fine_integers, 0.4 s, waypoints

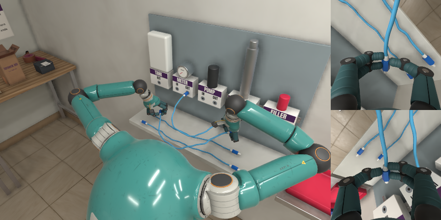R 428 -117 184, 36 12 -93, 62 71 33, 10, tips 0 -15 129, 12 10 131, -12 13 131. L 466 295 92, 37 -21 -90, -50 77 -39, 9, tips 0 15 129, 12 -10 131, -12 -13 131. Base. Camera -338 -351 902, 63 48 -60, 58 -82 -5
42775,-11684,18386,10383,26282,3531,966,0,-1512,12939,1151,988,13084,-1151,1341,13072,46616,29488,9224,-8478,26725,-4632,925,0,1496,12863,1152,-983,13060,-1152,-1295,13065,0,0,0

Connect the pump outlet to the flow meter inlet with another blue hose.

45865,-4786,22634,6593,27530,4952,0,0,-239,12178,1151,-80,12465,-1151,280,12498,48153,28223,11995,-4882,27629,-6457,0,0,-70,11792,1152,448,12169,-1151,68,12224,0,1,0
